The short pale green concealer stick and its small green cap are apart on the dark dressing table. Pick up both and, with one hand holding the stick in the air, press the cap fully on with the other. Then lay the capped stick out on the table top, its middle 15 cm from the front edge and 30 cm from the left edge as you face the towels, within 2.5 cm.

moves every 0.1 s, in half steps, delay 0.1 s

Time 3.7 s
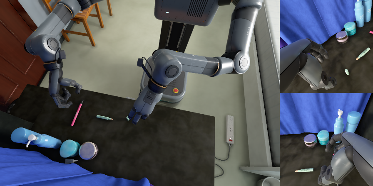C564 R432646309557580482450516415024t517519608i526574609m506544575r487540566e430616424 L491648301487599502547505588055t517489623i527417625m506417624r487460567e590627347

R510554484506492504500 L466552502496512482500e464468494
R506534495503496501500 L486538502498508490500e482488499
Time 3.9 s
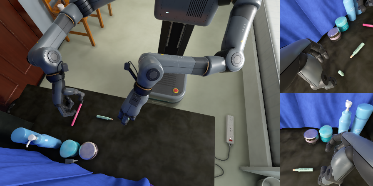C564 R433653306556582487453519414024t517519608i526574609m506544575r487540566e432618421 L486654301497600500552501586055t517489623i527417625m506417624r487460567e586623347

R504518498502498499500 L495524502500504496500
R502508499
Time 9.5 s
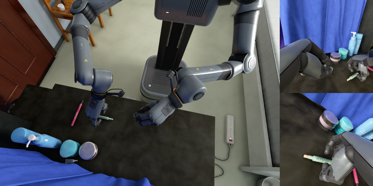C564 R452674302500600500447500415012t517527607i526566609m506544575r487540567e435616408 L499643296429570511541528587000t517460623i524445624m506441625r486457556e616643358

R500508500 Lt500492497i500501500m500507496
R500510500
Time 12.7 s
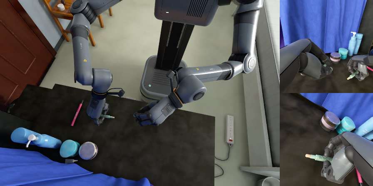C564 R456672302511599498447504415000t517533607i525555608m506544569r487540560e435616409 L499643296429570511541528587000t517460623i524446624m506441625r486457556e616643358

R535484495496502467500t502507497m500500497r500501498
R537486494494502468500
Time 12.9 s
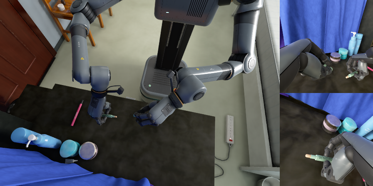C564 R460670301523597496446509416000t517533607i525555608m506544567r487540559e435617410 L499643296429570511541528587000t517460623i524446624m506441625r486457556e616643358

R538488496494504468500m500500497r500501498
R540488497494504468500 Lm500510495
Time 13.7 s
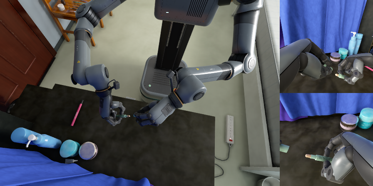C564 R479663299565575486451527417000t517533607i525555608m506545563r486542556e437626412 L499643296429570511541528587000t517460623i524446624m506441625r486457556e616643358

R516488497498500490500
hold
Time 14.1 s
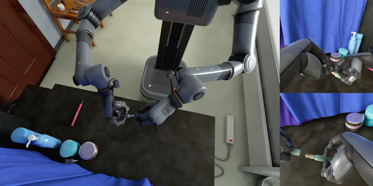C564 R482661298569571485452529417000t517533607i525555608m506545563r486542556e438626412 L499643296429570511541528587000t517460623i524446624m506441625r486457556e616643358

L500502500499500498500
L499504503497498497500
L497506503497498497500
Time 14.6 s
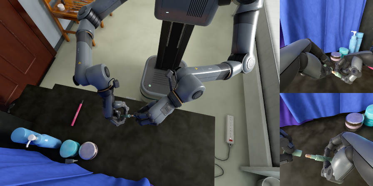C564 R482661298569571485452529417000t517533607i525555608m506545563r486542556e438626412 L498644296430571509540528587000t517460623i524446624m506441625r486457556e615644358

L496508502
L495506502499500498500
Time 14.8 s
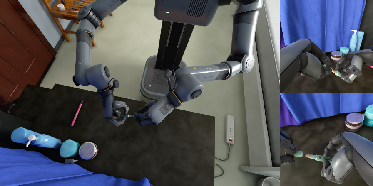C564 R482661298569571485452529417000t517533607i525555608m506545563r486542556e438626412 L498645296431572508540529587000t517460623i524446624m506441625r486457556e615644358

L495506502
L493508503
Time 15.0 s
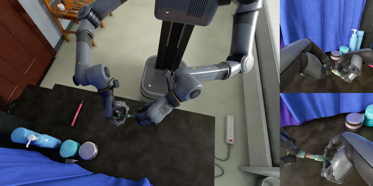C564 R482661298569571485452529417000t517533607i525555608m506545563r486542556e438626412 L497646297432572508540529587000t517460623i524446624m506441625r486457556e614645359

L493508503
L494506501
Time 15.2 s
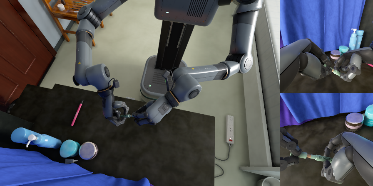C564 R482661298569571485452529417000t517533607i525555608m506545563r486542556e438626412 L496647297432572508540529587000t517460623i524446624m506441625r486457556e613645359

L494506501
L492506502
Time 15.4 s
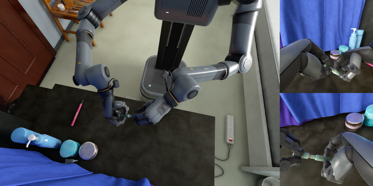C564 R482661298569571485452529417000t517533607i525555608m506545563r486542556e438626412 L495647297432572508540529587000t517460623i524446624m506441625r486457556e613645359

L493508503
L495506502
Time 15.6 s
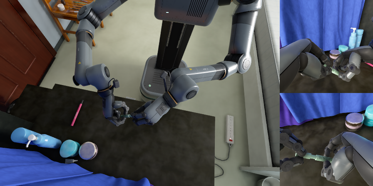C564 R482661298569571485452529417000t517533607i525555608m506545563r486542556e438626412 L495648297432572508540529587000t517460623i524446624m506441625r486457556e612646359

L494506501t500490497i500502500
L492506502
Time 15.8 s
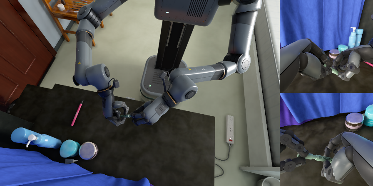C564 R482661298569571485452529417000t517533607i525555608m506545563r486542556e438626412 L494649297432572508540528587000t517460623i524445624m506441625r486457556e611646359

L493506503
L496504502
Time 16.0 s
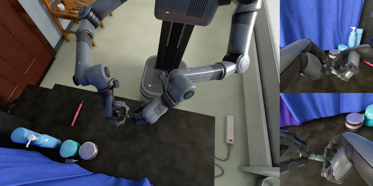C564 R482661298569571485452529417000t517533607i525555608m506545563r486542556e438626412 L493650298432572508540529587000t516460623i524446625m506441625r486457556e611646360

hold
hold
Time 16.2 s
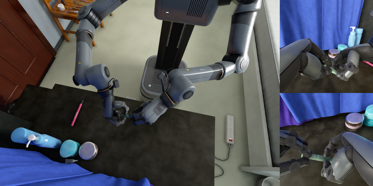C564 R482661298569571485452529417000t517533607i525555608m506545563r486542556e438626412 L493650298432572508540529587000t516460623i524446625m506441625r486457556e611646360

Rt502509496i499492496m500500501r500500501 Lt501487495i500503498m500513493
Rt503515493i499487493 Lt502477490i500508496m500517490r500501501
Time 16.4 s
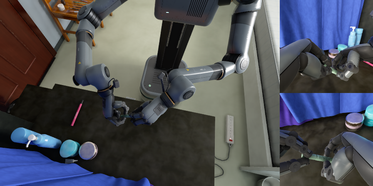C564 R482661298569571485452529417000t516533607i525555608m506545563r486542556e438626412 L493650298431572508540529587000t516460623i524446624m506442624r486457556e611646360

Rt504517491i499485490 L498502501t503473487i499510495m500519489
Rt505518491i499484490 L496506502i499509496
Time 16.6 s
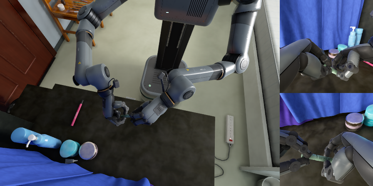C564 R482661298569571485452529417000t516535607i525555609m506545564r486542557e438626412 L493650298431572508540529587000t516459623i524447623m506442624r487458557e610646360

Ri499483489 L493508503r500499499
Rm500500499 L488510503
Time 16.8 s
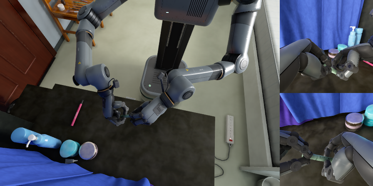C564 R482662298569571485452529417000t516535606i525555609m506545564r486542557e438626412 L492651298431572508540529587000t517459623i524447623m506442624r486457557e610647360

Rr500500499 L486512504
L487514506500500500500
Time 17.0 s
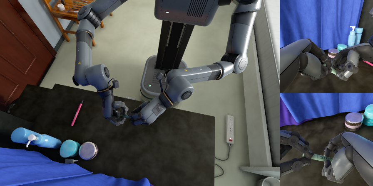C564 R482662298569571485452529417000t516536607i525555609m506545563r486542557e438626412 L491651298431572508540529587000t517458623i524447623m506442624r486457556e609647360

L487516506
R508492498 L487516506
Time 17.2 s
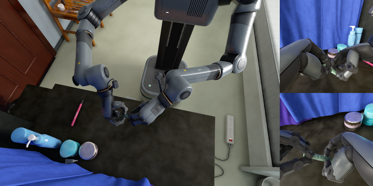C564 R481663298569571485452529417000t515536606i525555609m506545563r486542556e438626413 L491652298431572507540529587000t517458623i524447623m506441624r486457556e608647361

hold
hold
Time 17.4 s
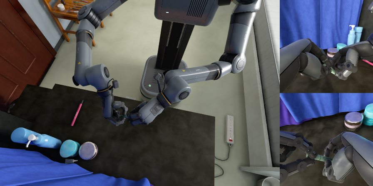C564 R482662298569571485452529417000t514536606i525555609m506545563r486542556e438627413 L490653298431572507540529587000t517458623i524447623m506441624r486457556e608647361

hold
Rt508522487i498477481
Rt509524485i498475479
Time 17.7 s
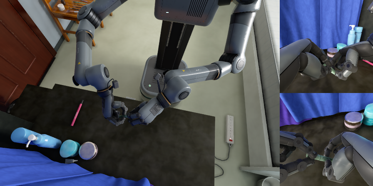C564 R482662298569571485452529417000t514536606i525555609m506545563r486542556e438627413 L490653298431572507540529587000t517458623i524447623m506441624r486457556e608647361

R510490498t509525484i498474478
R512488497
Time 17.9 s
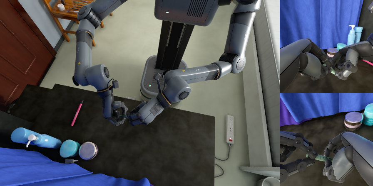C564 R482662298569571485452529417000t514537606i525555609m506545563r486542556e438626412 L490653298431572507540529587000t517458623i524447623m506441624r486457556e608647361

R514486496i498474477
R514486498
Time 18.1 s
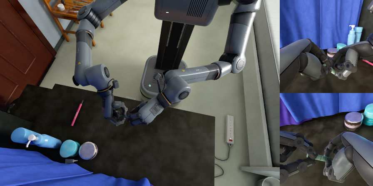C564 R482662298569571485452529417000t513538606i525555609m506545563r486542556e438626412 L490653298431572507540529587000t517458623i524447623m506441624r486457556e608647361

R514484498i498473477
R514484498
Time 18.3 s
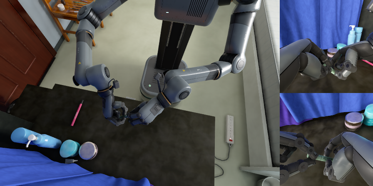C564 R482662298569571485452529417000t513538606i525555609m506545563r486542556e438626412 L490652298431572507540529587000t517459623i524447623m506442624r486457556e608647361

R514486498 Li500507497
hold
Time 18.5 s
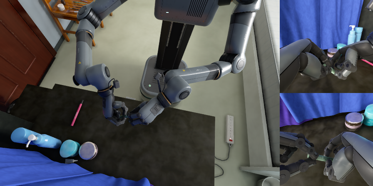C564 R482661298569571485452529418000t512538606i525555609m506545563r486542556e438626412 L490652298431572507540529587000t517459623i524447623m506441624r486457556e608647361

hold
Rt511521487i498476480 L497504503t502478490i500505498m500518490
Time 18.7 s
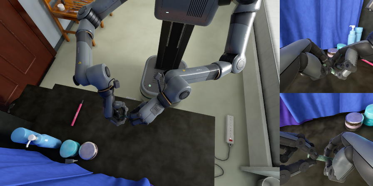C564 R483661298569571485452529418000t512538606i525555609m506545563r486542556e438626412 L490652298431572507540529587000t516459623i524448623m506441624r486457556e608647361

Rt511517490i499479484r500501500 L503498501t502481492i500503499m500517491
Rt511514492i499481486 L508494498t501482493m500516492
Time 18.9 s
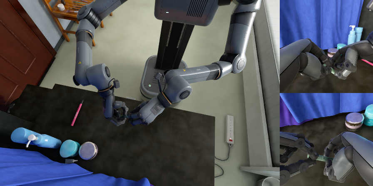C564 R483661298569571485452529417000t513538606i525555609m506545563r486543556e438626412 L491652298432573507540529587000t516459623i524447623m506441624r486457556e609647361

R508492498t510513493i499483488 L509492500t501484494i500502500
Rt509512494i499484489 L508492498m500515492
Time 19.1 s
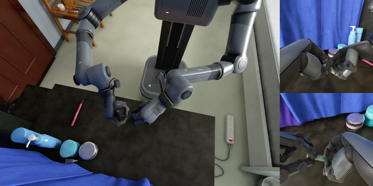C564 R484660298569571485452529417000t515536607i525555610m506545563r486543556e438626411 L492651298432572507540529587000t516459623i524447624m506441625r486457556e610647360

Rt508512494 L506494499t501485494
Rt508511495i499485490
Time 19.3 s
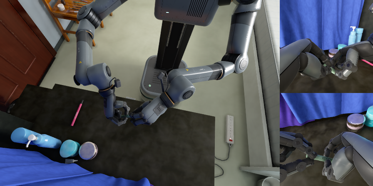C564 R484660298569571485453529417000t515536607i525555610m506545563r486543556e438626411 L493650298432572508540529587000t516459623i524447624m506441625r486457556e611647360

R500500500t507511495i499486490 L502496499t501486495i500502499m500515492
hold
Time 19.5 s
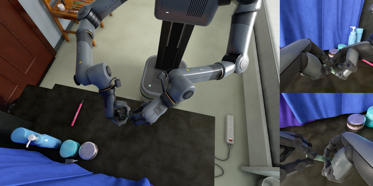C564 R484660298569571485453529417000t516535607i525555610m506545563r486543556e438626411 L493650297432572508540529587000t516459623i524447624m506441625r486457556e611646360

hold
R502500499t507510496i499487491 L502498499t501489496i500501499m500511494
R505500498i499488492e505506496 L505498498t500496499i500501500m500504498
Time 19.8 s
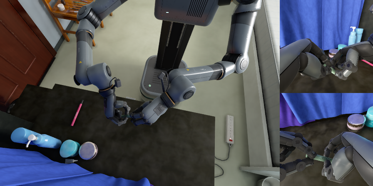C564 R484659298569571485453528417000t516535607i525555610m506545563r486543556e438626411 L493650297432572508540529587000t516459623i524447624m506441625r486457556e611646360

R507500497t506509496i499489492e506508495 L509498496t500501500i500499500m500499500
R508500494t505508497i499489493 L509498496t500502500i500499500
